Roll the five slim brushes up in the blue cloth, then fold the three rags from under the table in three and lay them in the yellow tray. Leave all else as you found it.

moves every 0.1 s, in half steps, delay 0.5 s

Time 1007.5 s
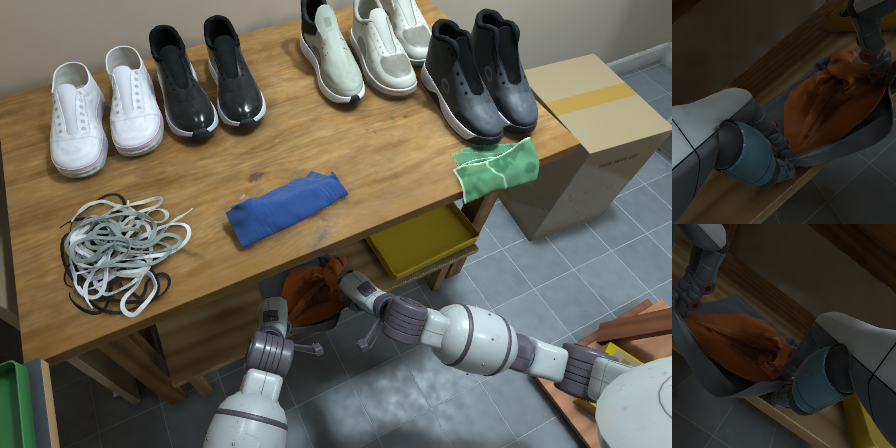C556 R513770375484595526449469580000t522546655i531564655m506562653e646755319 L468770355498599510519511402000t522450654i530431655m506434655e454722210

R504504493525500515500
R503504495520500513500
R501504498514500511500
R501504498508500506500
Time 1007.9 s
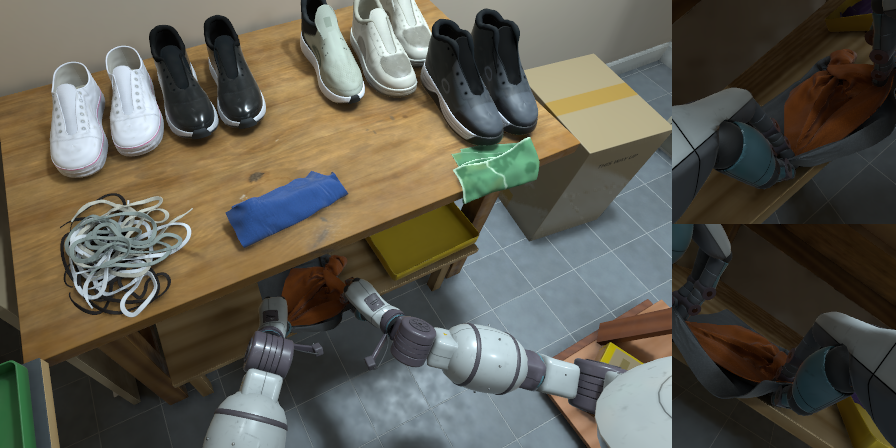C556 R513770374473587542454450573000t522546655i531564655m506562653e653759311 L468770355498599511519511402000t522450654i530431655m506434655e454722210

hold
R500500500
hold
hold
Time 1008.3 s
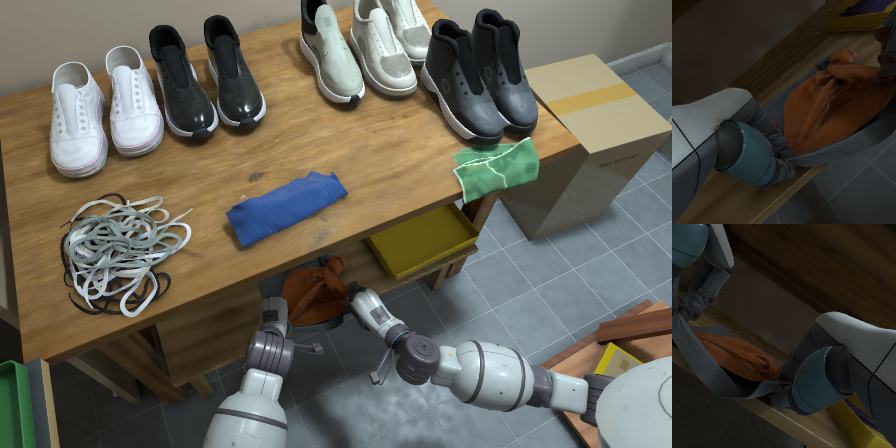C556 R514770373464574557460432562000t522546655i531564655m506562653e658762302 L468770355498599511519511402000t522450654i530431655m506434655e454722210

Ri498486494
R501500498t501514495i499493497m500503500
R501502496t500499498i499508500m500514501
R503502495t500488499i500517501m500520502
Rt500485499i500521500m500517501
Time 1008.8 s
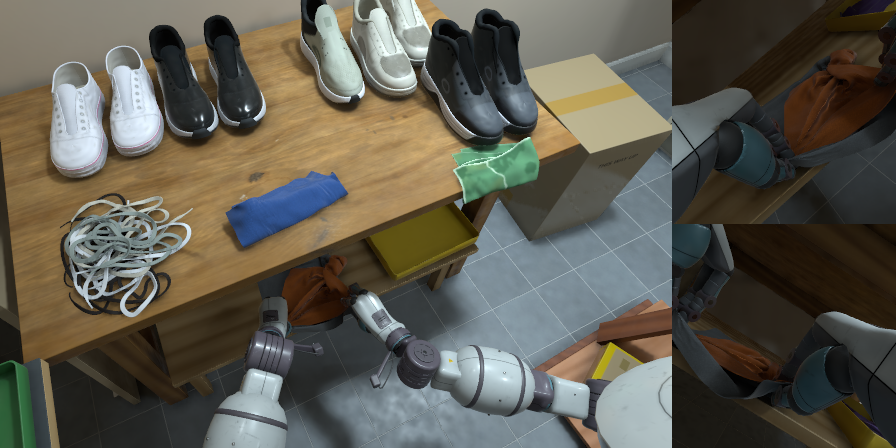C556 R514770373463572559461430560000t522546655i531564655m506562653e658762302 L468770355498599510519511402000t522450654i530431655m506434655e454722210

R501500498i500516499
R501500498t500495500i500506499m500504500
R501500496
R503500497
R503500495
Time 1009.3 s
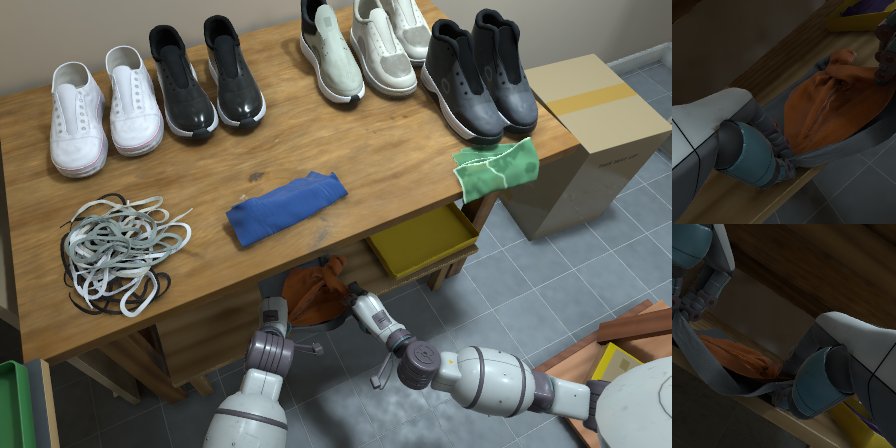C556 R514771372463572559461430560008t522544653i530570656m506574654e658762301 L468770355498599511519511402000t522450654i530431655m506434655e454722210

R508500485
R516498470
R525494457e528502481
R526488453502498499500
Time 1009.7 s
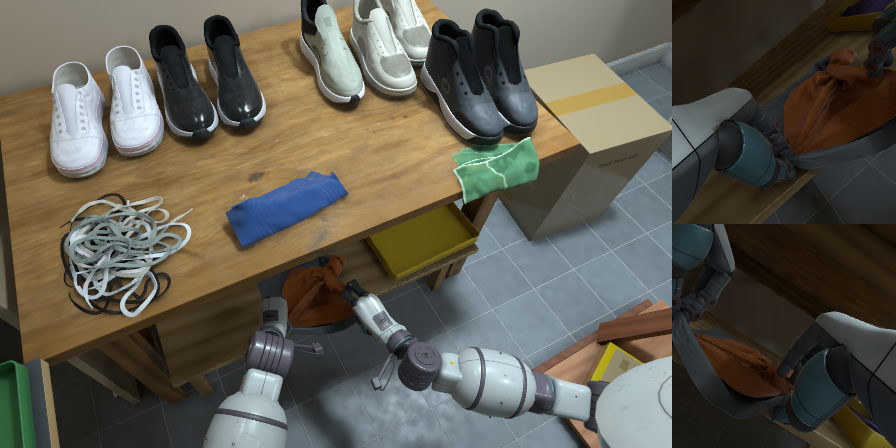C556 R514771372463572559461430560032t521531653i530584655m506584655e658762301 L468770355498599510519511402000t522450654i530431655m506434655e454722210

R518484470507490494500
R508484491511480486500
R500484506514476483500
R497482509514474483500
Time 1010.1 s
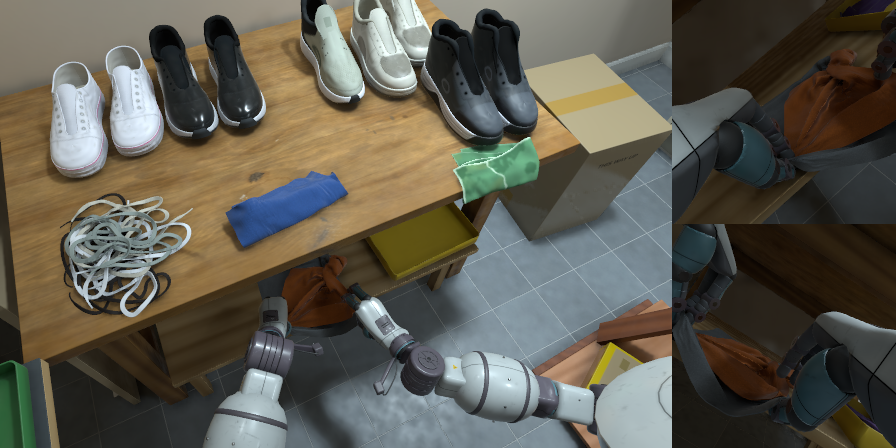C556 R517770367462572559461430561032t521532653i530584655m506584655e662763297 L468770355498599511519511402000t522450654i530431655m506434655e454722210

R496478514514474485500e526460580
R494476516514474485500
R491478519514474483500
R491480517512474484500
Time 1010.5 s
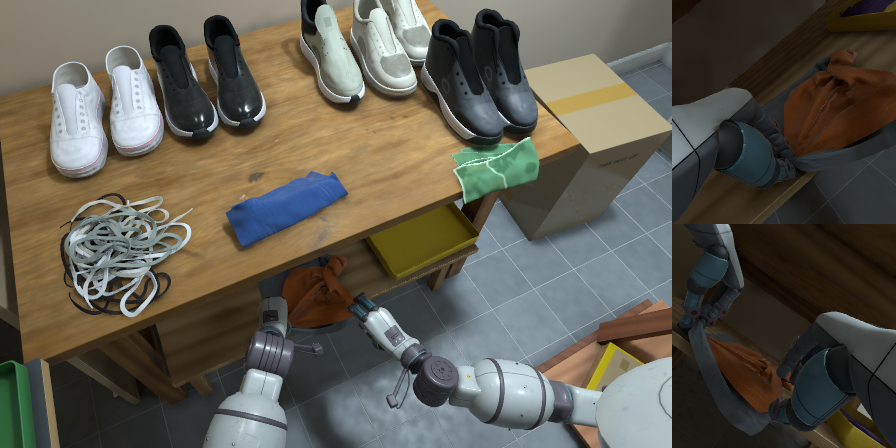C556 R520767361462571559454430554032t521532653i530584655m506584655e667761300 L468770355498599511519511402000t522450654i530431655m506434655e454722210

R491480519512474484500
R489482520514474483500
R488484522514474485500
R486488523512474484500
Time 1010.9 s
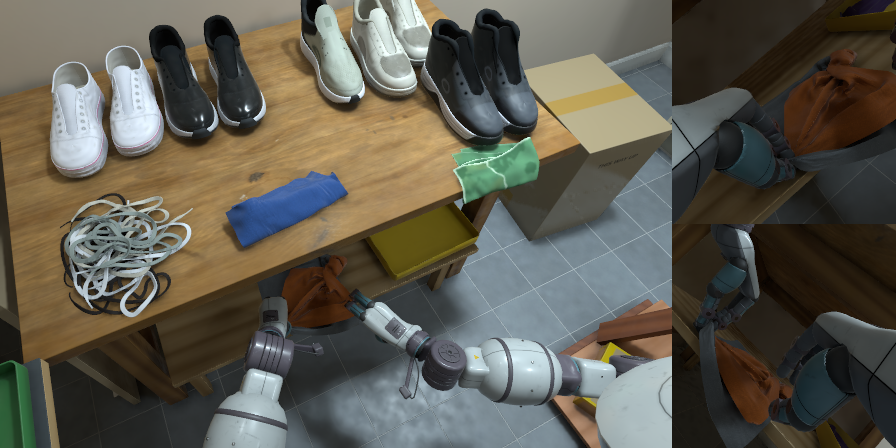C556 R519763364459569560437431537032t521532653i530584655m506584655e673753315 L468770355498599510519511402000t522450654i530431655m506434655e454722210

R483490526512474484500e494426585
R479492529514474483500
R478496530514474483500
R478500530512474484500
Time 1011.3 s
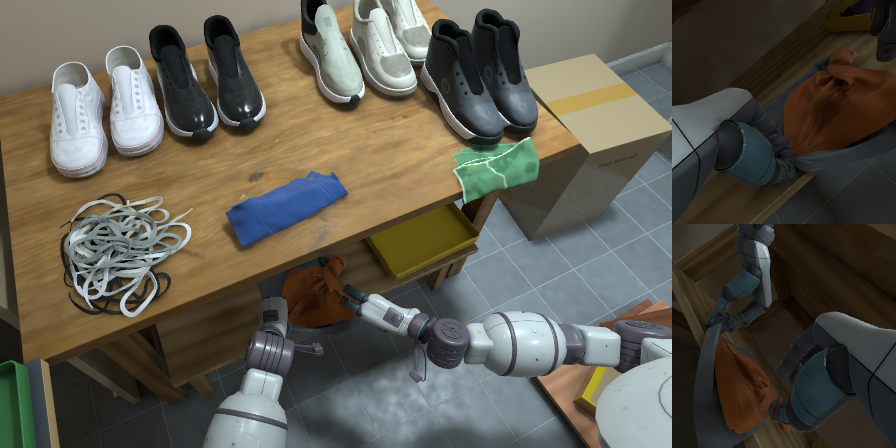C556 R516759368457568559423438514032t521532653i530584655m506584655e676740335 L468770355498599510519511402000t522450654i530431655m506434655e454722210

R478500530512474484500
R476500530514474483500
R476500530514474483500
R476502530512474484500
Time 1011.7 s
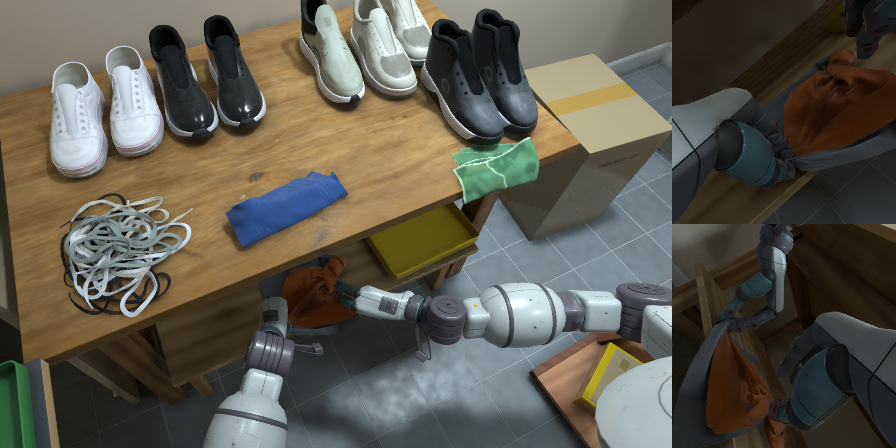C556 R512757373454567558415448493032t521532653i530584655m506584655e674725351 L468770355498599510519511402000t522450654i530431655m506434655e454722210

R478502530512474484500
R477502528512474484500
R478502530513474481500
R479502529513476481500
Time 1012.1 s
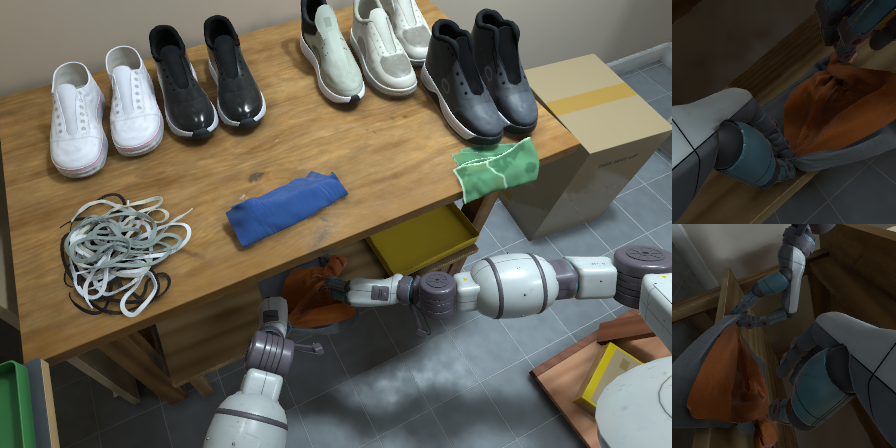C556 R508757379452567557413458475032t521532653i530584655m506584655e670713361 L468770355498599510519511402000t522450654i530431655m506434655e454722210

R487500520507486489500
hold
hold
R499498498499500498500
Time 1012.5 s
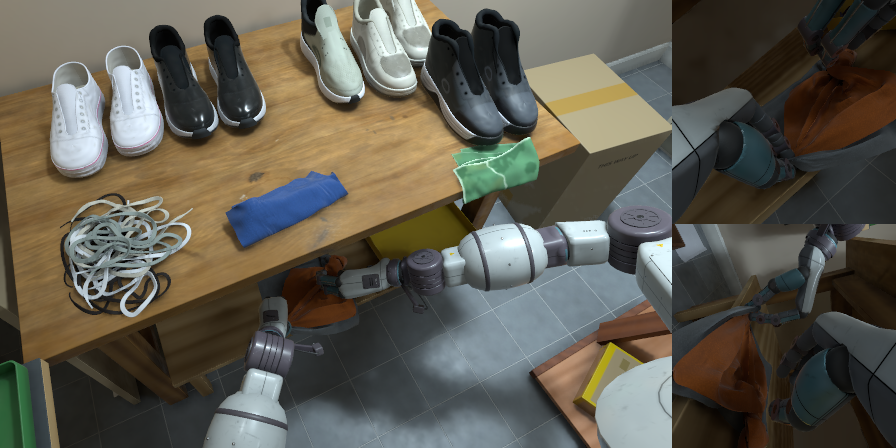C556 R503757385449567554415472455032t521532653i530584655m506584655e661694373 L468770355498599510519511402000t522450654i530431655m506434655e454722210

R499500498
hold
hold
hold
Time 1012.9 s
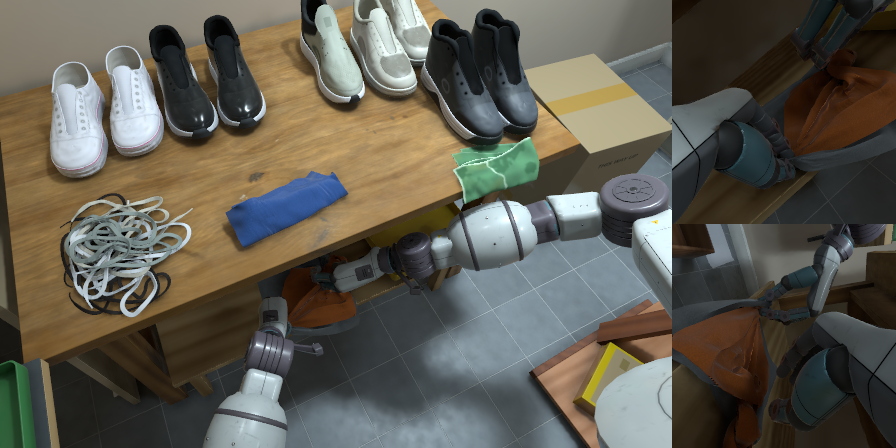C556 R500758389448567553419481444032t521532653i530584655m506584655e653680379 L468770355498599510519511402000t522450654i530431655m506434655e454722210

hold
hold
hold
hold
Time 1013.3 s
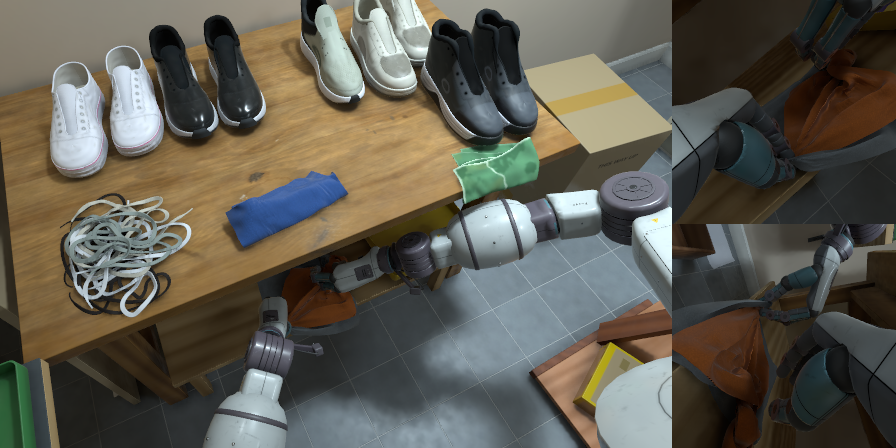C556 R500757389449568553419482444032t521532653i530584655m506584655e652679379 L468770355498599510519511402000t522450654i530431655m506434655e454722210

Re507516496
Re510526493
Re512530490
Re512530490
Re511532488
Re511534488
Re511536486
R500502500e512540484
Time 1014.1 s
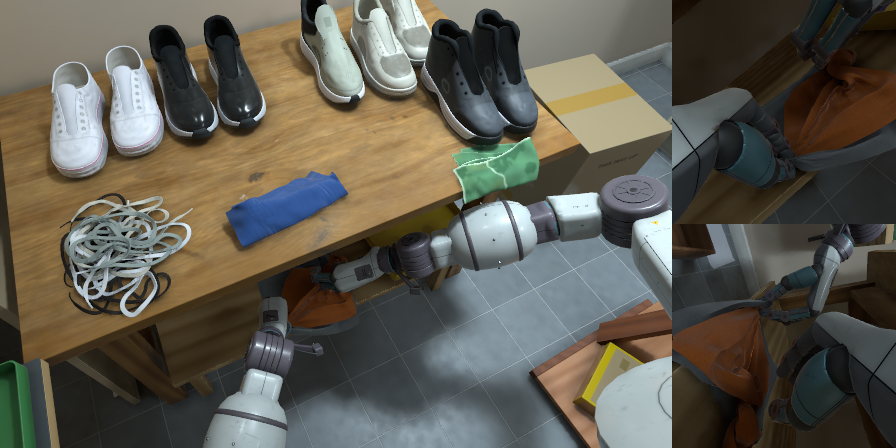C556 R500758389449568553419482444032t521532653i530584655m506584655e653681378 L468770355498599510519511402000t522450654i530431655m506434655e454722210

Re511542482
Re513546480
Re512552476
Re510558472
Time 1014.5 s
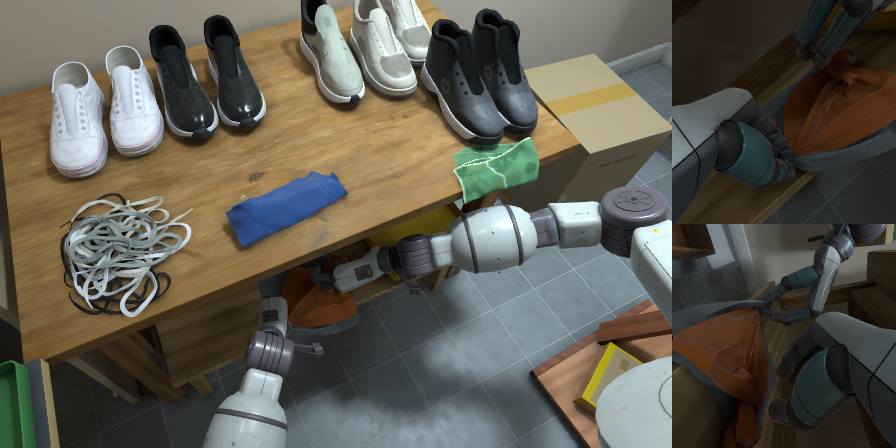C556 R500757389449568553419482444032t521532653i530584655m506584655e655687376 L468770355498599511519511402000t522450654i530431655m506434655e454722210

Re509562468
Re508568464
Re504570459
R498500499e500574452
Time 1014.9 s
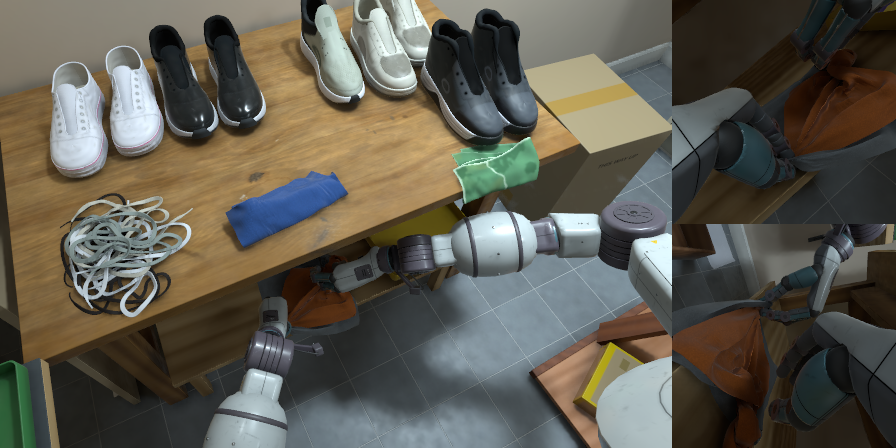C556 R500757389449568552419482444032t521532653i530584655m506584655e658699371 L468770355498599511519511402000t522450654i530431655m506434655e454722210

Re497576447
Re494578443
Re488578439
Re484572438
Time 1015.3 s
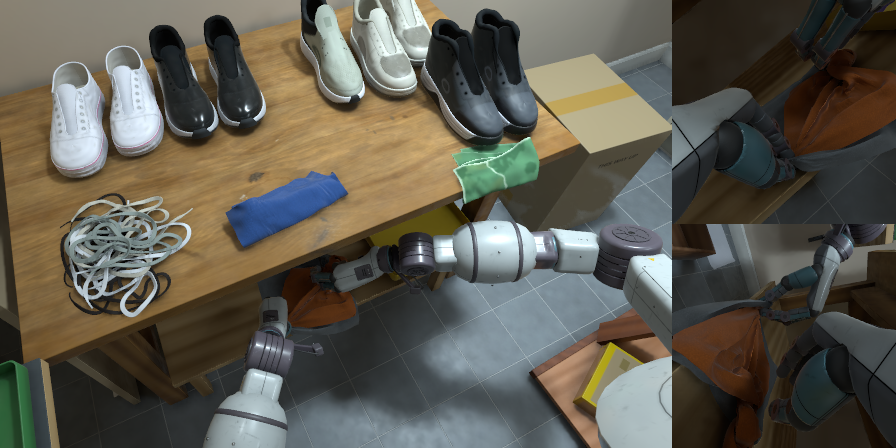C556 R500757389449568552419482444032t521532653i530584655m506584655e660712364 L468770355498599511519511402000t522450654i530431655m506434655e454722210

R500500500e487546458
Re494520481
hold
hold
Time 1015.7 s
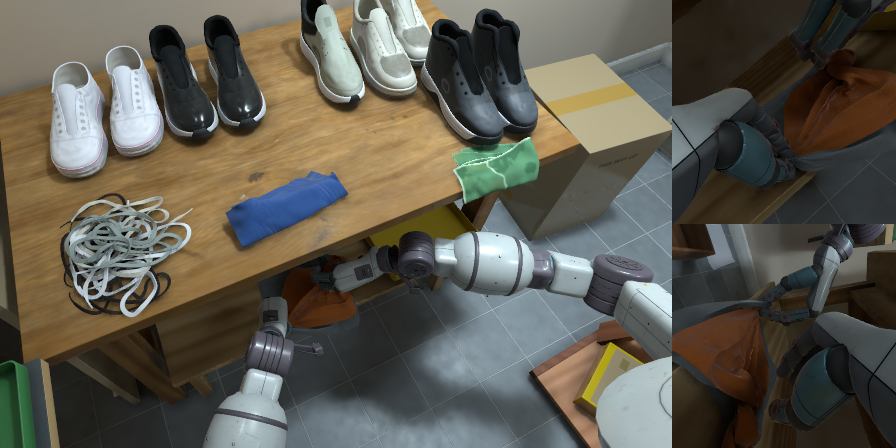C556 R500757389449568552419482444032t521532653i530584655m506584655e658728353 L468770355498599510519511402000t522450654i530431655m506434655e454722210

R492502509500498500500
R484506517500496500500
R475508528500492500500
R470510534500490500500
